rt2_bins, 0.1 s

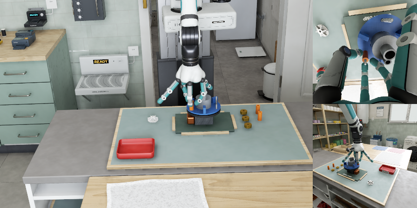R 599 -42 125, 0 0 -100, 90 43 0, 26, tips 0 -21 146, 111 -36 131, 12 17 147, -13 17 146, -112 -36 130. Base. Camera 2062 -191 849, -90 1 -44, 4 100 -6

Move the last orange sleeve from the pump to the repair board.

0 128 128 128 128 128 128 222 128 130 128 128 128 128 127 126 128 129 126 128 128 128 128 128 128 128
